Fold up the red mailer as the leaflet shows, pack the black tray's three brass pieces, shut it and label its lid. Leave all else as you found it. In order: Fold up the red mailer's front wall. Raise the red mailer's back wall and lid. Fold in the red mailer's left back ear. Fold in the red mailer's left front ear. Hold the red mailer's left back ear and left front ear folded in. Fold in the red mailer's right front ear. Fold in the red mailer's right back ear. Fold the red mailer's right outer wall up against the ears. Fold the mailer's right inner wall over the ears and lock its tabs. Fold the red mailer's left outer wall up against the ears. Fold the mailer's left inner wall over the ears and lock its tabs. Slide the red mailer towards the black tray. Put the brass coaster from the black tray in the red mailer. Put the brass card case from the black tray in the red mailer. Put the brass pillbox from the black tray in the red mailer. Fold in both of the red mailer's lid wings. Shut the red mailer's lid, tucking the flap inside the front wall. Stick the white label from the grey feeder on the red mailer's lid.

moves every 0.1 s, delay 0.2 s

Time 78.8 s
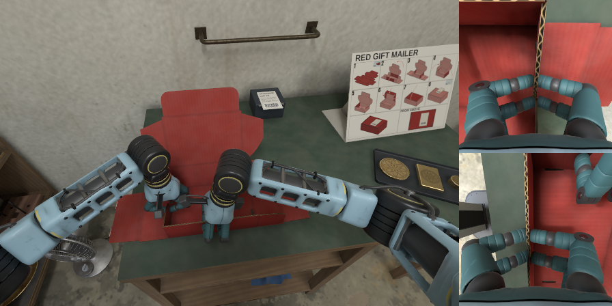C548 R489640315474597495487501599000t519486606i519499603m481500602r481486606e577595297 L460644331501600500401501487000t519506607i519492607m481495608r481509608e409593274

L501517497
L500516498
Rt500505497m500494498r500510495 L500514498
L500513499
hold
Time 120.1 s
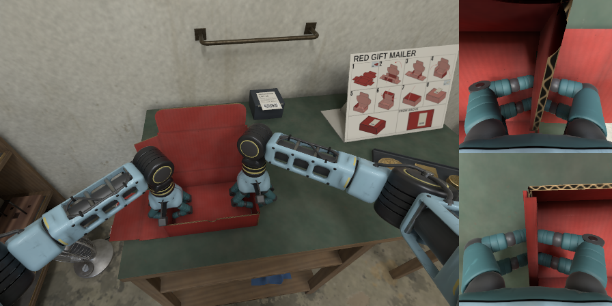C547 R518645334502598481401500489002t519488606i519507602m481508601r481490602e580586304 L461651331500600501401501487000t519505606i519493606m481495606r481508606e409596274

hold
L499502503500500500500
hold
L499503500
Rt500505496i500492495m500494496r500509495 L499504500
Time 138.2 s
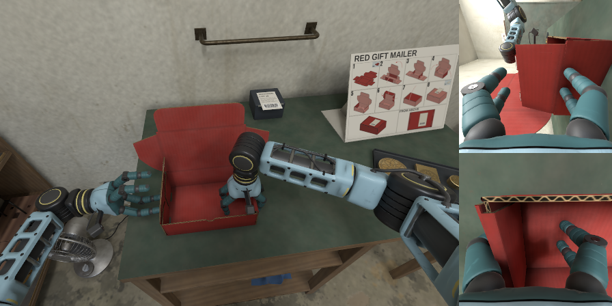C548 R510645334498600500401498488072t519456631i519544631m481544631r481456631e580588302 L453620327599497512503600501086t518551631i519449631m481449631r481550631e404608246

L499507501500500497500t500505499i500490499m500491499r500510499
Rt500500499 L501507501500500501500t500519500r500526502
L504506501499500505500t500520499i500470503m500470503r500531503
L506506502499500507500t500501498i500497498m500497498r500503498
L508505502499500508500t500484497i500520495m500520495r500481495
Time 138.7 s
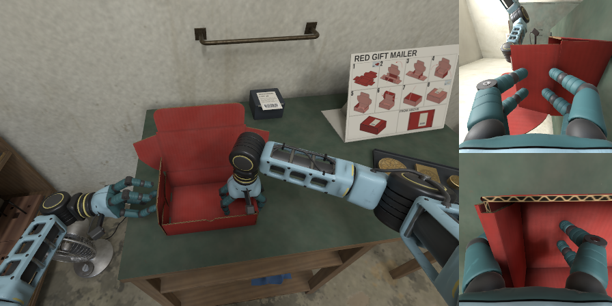C548 R510645334498600500401498488072t519456631i519544631m481545631r481456631e580588302 L453622327599492512508600501046t519534630i519472630m481472630r481527630e406609247

Rm500505500 L509505502499500509500t500474494i500537488m500537488r500465488
L510505502499500509500t500479494i500531488m500531488r500469488
Rm500504500 L509507502499500510500t500482491i500527484m500527484r500473484
L508507502499500510500t500517498i500475499m500475499r500524499
Rt499500501 L507507502498500510500t500516488i500474495m500479493r500522494
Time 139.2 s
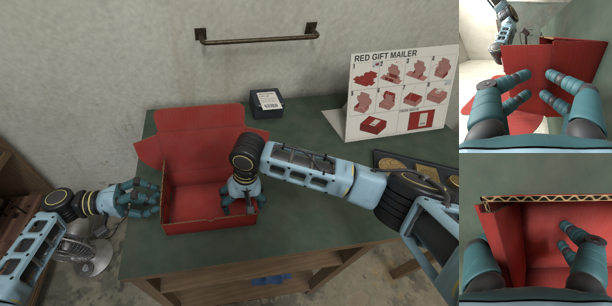C548 R510645334498600500401498488072t519456630i519544631m481545631r481456631e580588302 L456625327599505512495600500011t519519624i519491622m481491622r481509621e404608246

Ri500500501 L506507501498500510500t500499486i500492492m500496490r500504490
L506507501498500510500t500499487i500495490m500496490r500506489
Rm500503500 L505506501499500512500t500505504i500494502m500493504r500498493e489492500
L505505501498500516500t500507503i500492500m500491499r500508500e486489501
Rt500501500 L506504502497500520500i500495499m500493498r500506502
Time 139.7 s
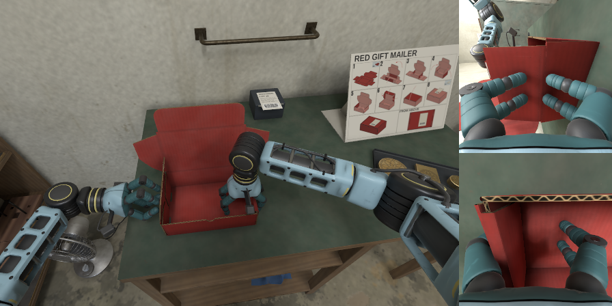C548 R510645334498600500401498488072t518455631i519544631m481545631r481456631e580588302 L459628328597519512481598498022t519520608i519482612m481482612r481518611e402607246

Rm500502501 L507504502497500522500i500498497m500495495
Ri500500502 L507504502497500523500i500499500m500499500r500501500
Rt501501500 L506505502497500523500i500499500m500499500r500501500
L506506501497500523500m500499501
L506506501497500523500
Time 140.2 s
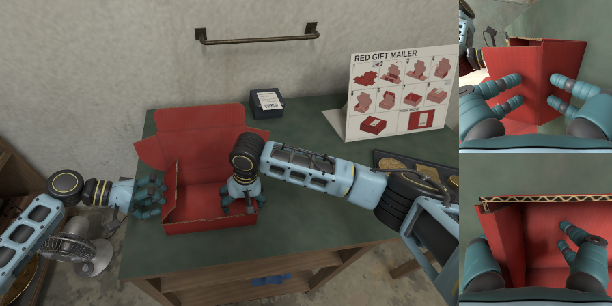C548 R510645334498600500401498487072t518456631i519544631m481545631r481456631e580588302 L461630328588546511455589495036t519526611i519474610m481474610r481526611e397602248

Rm500502501 L505506501497500523500
L504506501497500523500
Rm500501500 L504507501496500523500t500499499i500502499m500502499r500498499
Rt500500499 L503508502494500522500t500496499i500506498m500506498r500495498
L502509502492500521500t500494497i500509496m500509496r500491496
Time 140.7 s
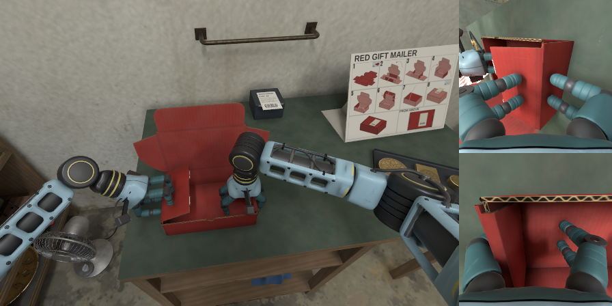C548 R510645334498600500401498487071t519456631i519544631m481545631r481456631e580588302 L462632328568572509428569492036t519526611i519474610m481474610r481526611e395597254

L501510502491501521500t500500499i500499501m500499501r500501500
Rt500499500 L501511501490501521500t500502500i500495502
Ri500501501 L501513501488502521500t500503501i500494502m500496502r500505502
Rm500500501 L500514500488502520500t500495500i500505500m500500501r500500501
Rt499500501 L498513500491502516500t500495500i500504499m500501500r500500499
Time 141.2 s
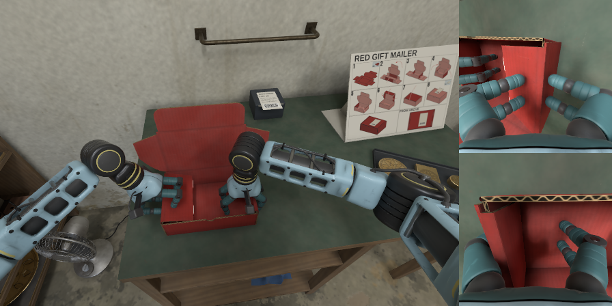C548 R510645334498600500401498488071t519456630i519544631m481545631r481456631e580588302 L463636328543590500410542487031t519524609i519477609m481476609r481523609e399594264

L496512499493502513500t500501500i500504499m500501500r500501500
Rm500499501 L495512499495502511500t500503500i500505500r500501500
L495512499495502509500t500496498i500505498m500505498r500495498
L494510499496501508500
Ri500500502m500498501 L493509499496501507500t500495498
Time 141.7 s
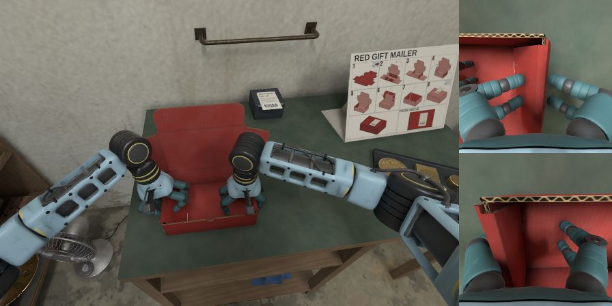C548 R510645334498600500401498487072t518456631i519544631m481545631r481456631e580588302 L461641328520597487403519485028t519524610i519480609m481475609r481525610e406593273

L493508499496501507500t500497499i500503499m500504499r500496498
Rt501500500 L495507500496502507500t500497499i500504499m500504499r500496498
L497507500497502508500i500505499m500504499
Ri500498501m500497500r500502500 L497507500498502507500t500498500i500505499m500504499r500497499
Rt500506500i500490500m500490500r500510500 Lt500498499i500505499m500504499
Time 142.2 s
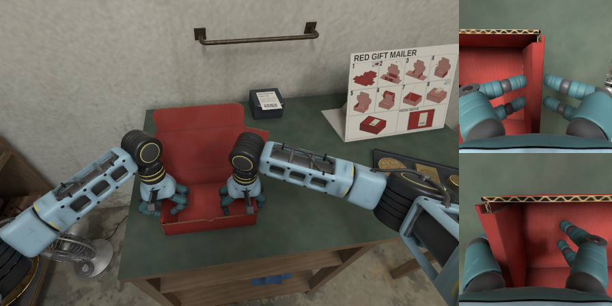C548 R510645334498600500401498487073t518456631i519545631m481546631r481456631e579588302 L459643327509598481401506486018t519517607i519483606m481480607r481519607e409592276

Lm500504499r500497499
Rm500490500r500508498 Lt500497498i500505499
Ri500490499 Li500506499m500504499r500496498
Rt500503500 Lt500496498m500505499
Ri500491500m500491501 Li500507498m500506498r500496497
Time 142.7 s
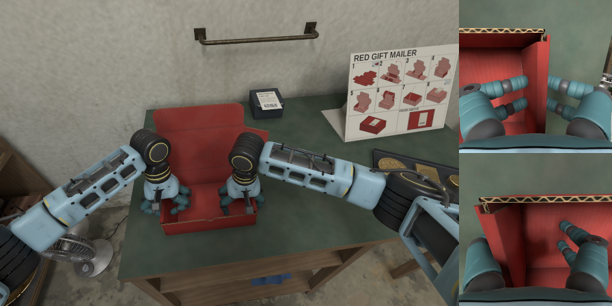C548 R510645334498600500401498488068t519459631i519544630m481545631r481461630e579588302 L459644327502598480401500488016t519516607i519484605m481482606r481517606e411592278

Rt500501500i500493500m500493501r500502499 Lr500495497
Rt500499500i500495500m500494501r500501499 Lt500496497i500508497m500507497
Ri500496500m500495501r500500499 Lt500495497r500494496
Rt500498500i500497501m500497501r500499500 Li500509497m500507497
Ri500498501r500499500 Lt500495496m500508497r500493495
Rr500499500 Lt500494496i500510496
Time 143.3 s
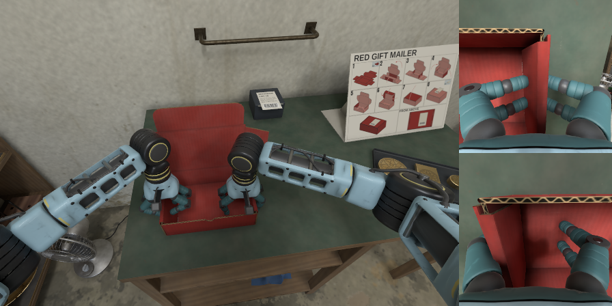C548 R510645334499600501401499487069t519459631i519543629m481545630r481460629e579588302 L459644327502598480401500488014t519515607i519485605m481483605r481516606e411592278

Rt500499500m500498501r500499500 Lm500509496r500492495
Ri500498501 Lr500491494
Rr500499500 Lt500493495i500511495m500510495
Lt500495496i500509496m500508496r500493495
Lt500498499i500503499m500503499r500498499
Lt500501500i500499500m500499500r500501500
Lt500502500i500498500m500498500r500502500
Ri500499501 Lt500502500r500502500
hold
Lt500497502i500496505m500496504r500498503
Lt500497502r500498503
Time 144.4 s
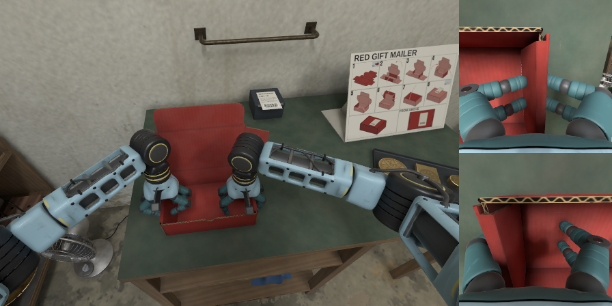C548 R510645334499600500401499487070t519457631i519544629m481546630r481459629e579588302 L459644327502598480401500488019t519518607i519483604m481480605r481518606e411592278

Lt500497502r500497503
Lt500496501r500496501
Lt500495500r500495500
Lt500501500r500495500
Lt500497497i500505497m500505498r500496497
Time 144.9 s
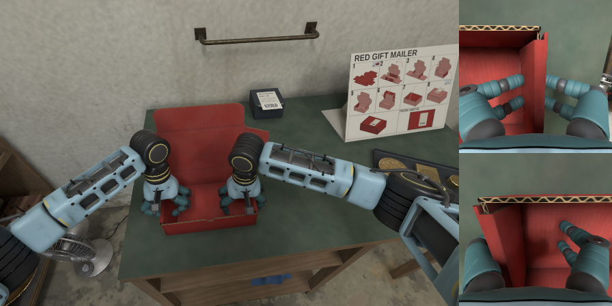C548 R510645334499600500401499487070t519457631i519543629m481545630r481459629e580588302 L459645327502598480401500488019t519514609i519479609m481476608r481514609e411592278

Lt500491493i500515490m500516491r500488490
Lt500486488i500522482m500523483r500481481
Lt500486488i500523482m500523482r500480480
Li500520485m500520485r500481482
Lt500489493i500514491m500512494r500483486
Lm500511494
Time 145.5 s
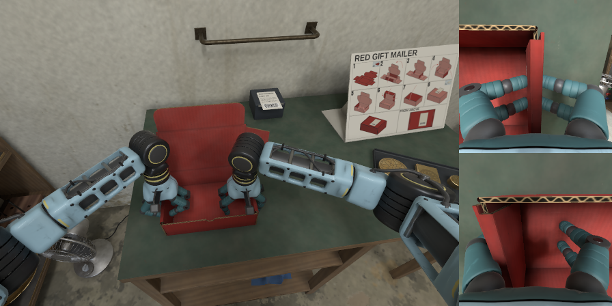C548 R510645334499600500401499487070t519457631i519543629m481545630r481459629e580588302 L458646327502598479401500488003t519508605i519488603m481488602r481507605e411592277

hold
Lm500512492r500483484
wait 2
L501500500t500494496i500508495m500506496r500491492
L499500500t500500499i500500499m500500499r500499500
L498501500t500502500i500498500m500498500r500502500
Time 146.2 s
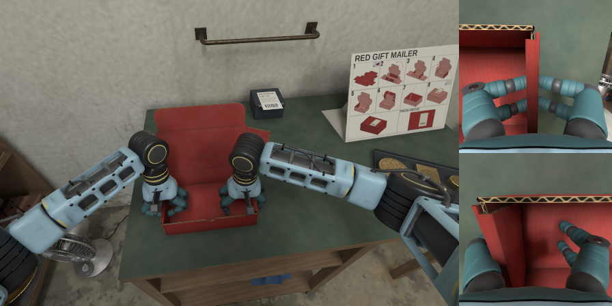C548 R510645334499600500401499487070t519457631i519543629m481545630r481459629e580588302 L458645327502598479401500488003t519507606i519488605m481488604r481507607e411592277

L497503499t500504500i500496500m500496500r500504500
L497507499t500504500
L497509500
L498511500m500499500
L499510501r500501500
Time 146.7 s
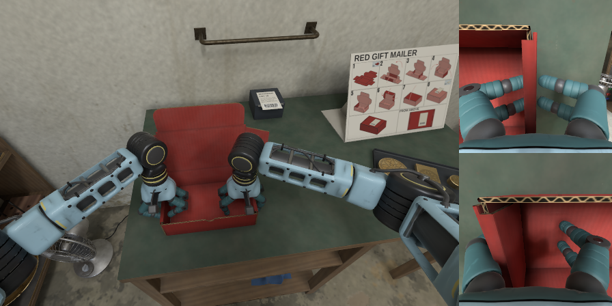C548 R510645334499600500401499487070t519457631i519543629m481545630r481459629e580588302 L457646327502598479401500488012t519512607i519484606m481484605r481511607e410592277

L499508500
hold
hold
L498503500i500500499
L497504500m500500499
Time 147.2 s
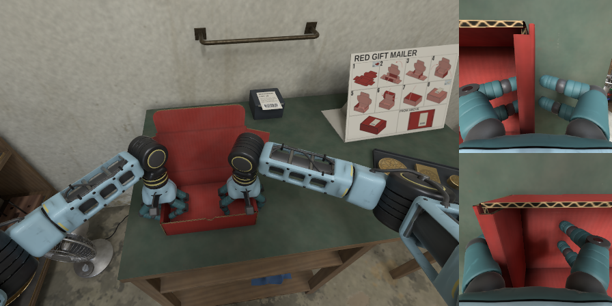C548 R510645334499600500401499487070t519457631i519543629m481545630r481459629e580588302 L457649327503598480401500488014t519512607i519483605m481483605r481512607e410593277

L497506500
L497508500
L498510500
L498513499i500501500m500501500
L498518499i500502500
L498523499m500502500
L498523498
